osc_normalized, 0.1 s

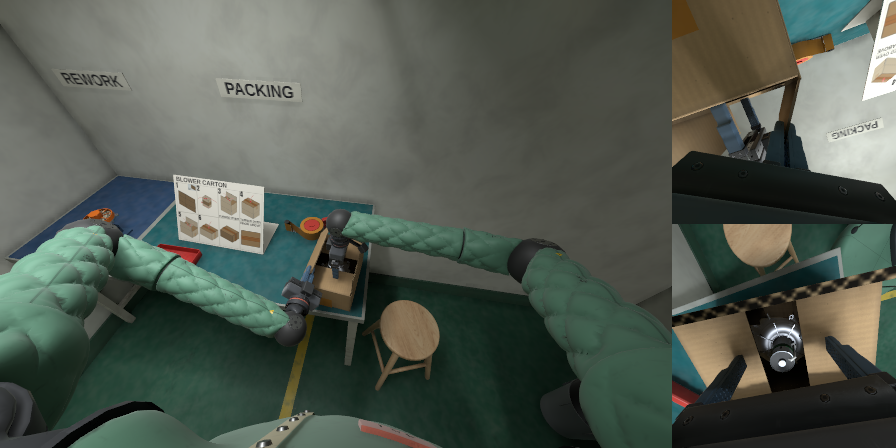R 664 37 129, 0 -1 -100, -98 17 0, 110. L 587 132 178, 98 -9 -15, 16 83 53, 3. Base. Head 5 46. Camera 145 9 876, 69 6 -72, 8 -100 0

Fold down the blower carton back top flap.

[0.000, 0.000, 0.000, 0.000, 0.000, 0.000, -1.00, -0.006, -0.020, -0.021, 0.112, -0.022, 0.000, 1.00, 0.000, 0.000, 0.000, 0.000, 0.000]
